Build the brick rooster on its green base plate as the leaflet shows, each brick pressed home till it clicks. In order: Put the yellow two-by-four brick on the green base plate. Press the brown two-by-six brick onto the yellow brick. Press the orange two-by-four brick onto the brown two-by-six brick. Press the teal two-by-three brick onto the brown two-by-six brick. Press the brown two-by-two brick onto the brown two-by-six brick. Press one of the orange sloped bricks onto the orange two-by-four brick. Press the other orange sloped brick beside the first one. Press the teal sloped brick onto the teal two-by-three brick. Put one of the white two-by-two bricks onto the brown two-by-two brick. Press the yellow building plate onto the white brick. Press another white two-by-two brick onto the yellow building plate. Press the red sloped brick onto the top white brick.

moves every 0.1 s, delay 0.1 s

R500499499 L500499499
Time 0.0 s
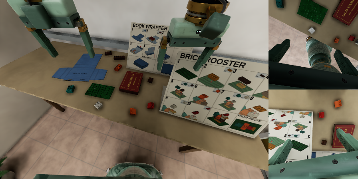C551 R537545307500600500400500504110e602498277 L454537313501600500600499497110e393497275 E502551

E490499
E465498
R500500500 E432496
E401494
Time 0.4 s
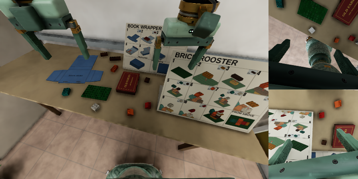C551 R531545309500600500400500496110e598498284 L447537309501600500600499504110e390497266 E497551

E382493
E380492
E396493
E428495
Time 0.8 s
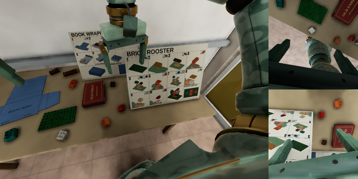C549 R489546313500600500413500450110e561499323 L416537275500600501586499550110e385497210 E470549

hold
hold
hold
hold
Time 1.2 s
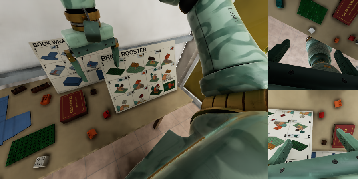C549 R474546309500600500424500435110e542499332 L409538258500600501575499566110e390498188 E459549

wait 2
R502498501
R507494512501502503500
R513488525502505505500
R519481538501511504500
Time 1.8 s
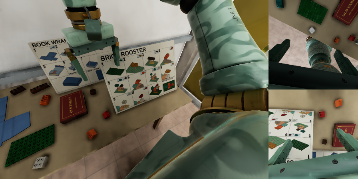C549 R475545312498600501423499436110e545499332 L408538257500600501575499566110e391498188 E459549

R524475546499516502500
R526472549498520499500 L500500500
R525470550497523498500
R523469550498525497500
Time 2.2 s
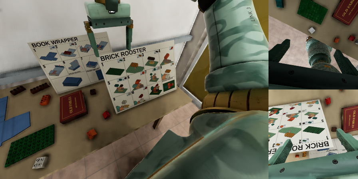C549 R484535330495600500411495454110e557498331 L408538257500600501575499566110e390498188 E459549

R521469550500526497500
R517473542501523497500
R512479531501517497500
R507487517501510497500
